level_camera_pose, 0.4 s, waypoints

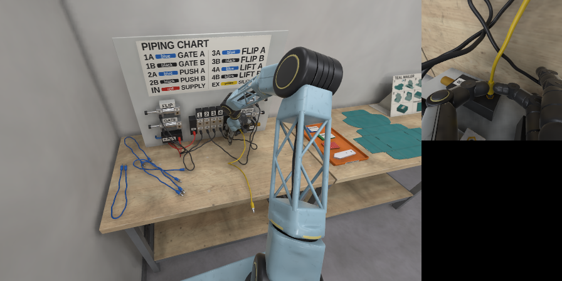R 189 672 882, 32 88 34, -88 41 -23, 5, tips 0 -16 159, 30 94 177, 0 12 161, -30 95 176. Base. Head -16 40. Camera 749, 0 64 77, 100 0 0
R547668471532588534412541477005t500500500i500500500m500500500r500500500 B500500500 E500500

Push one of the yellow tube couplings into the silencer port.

R546668473532589532412541477000t500519487i500501500m500471479r500499500
